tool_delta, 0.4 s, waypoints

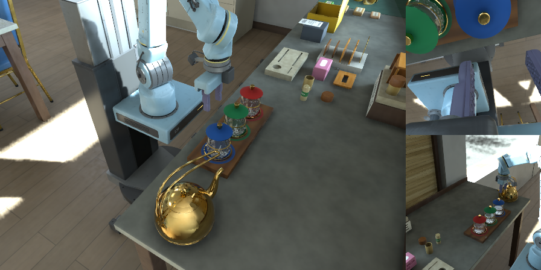R 43 451 646, 5 100 -4, -55 0 -84, 49. Camera 660, 0 68 73, 100 -1 0

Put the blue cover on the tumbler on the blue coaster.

R485494486500500500523
